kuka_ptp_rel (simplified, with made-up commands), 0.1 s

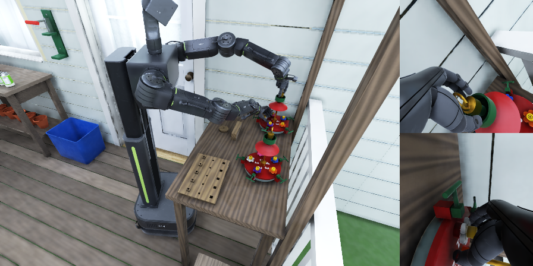R joints 64 -9 -94 43 22 -23 3, 651 155 49, 70 -12 -70, 22 97 6, 41, tips 9 15 104, 15 69 105, 3 68 105, -10 70 102, -23 71 92. L joints 104 3 -127 46 89 -79 100, 689 140 234, 0 0 -100, -53 -85 0, 36, tips 13 -15 104, 20 -63 105, 5 -64 105, -9 -34 55, -18 -33 50. Torso joints 767. Base. Camera 318 -921 774, -6 78 -62, 100 7 0

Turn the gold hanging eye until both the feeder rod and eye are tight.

R: GRIP(44.8)
R: SET_middle({middle_x -0.1, middle_y 1.3, middle_z 0.1})
L: PTP_REL {A1 -0.11, A2 -0.03, A3 0.01, A4 -0.10, A5 -0.05, A6 0.05, A7 -0.01}
L: GRIP(35.5)
